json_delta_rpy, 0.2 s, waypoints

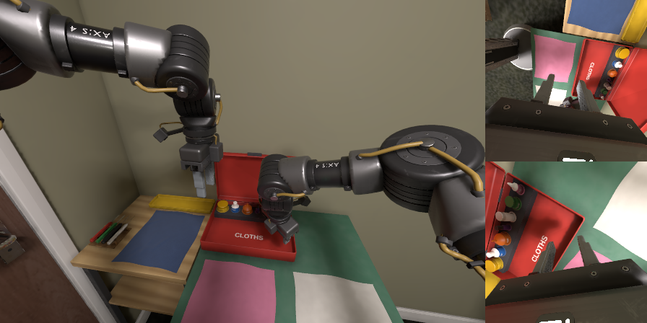R 580 -8 133, 31 -11 -95, -68 -72 -13, 44. L 483 191 357, 0 0 -100, 100 0 0, 44. Base. Camera 139 20 612, 87 20 -45, 22 -98 0

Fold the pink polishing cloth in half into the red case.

{"right": {"position": {"x": -29.9, "y": 5.3, "z": 1.5}, "rotation": {"roll": 2.1, "pitch": 3.3, "yaw": -8.5}}, "left": {"position": {"x": -7.4, "y": 3.3, "z": -37.8}, "rotation": {"roll": 0.0, "pitch": 0.0, "yaw": 0.2}}}
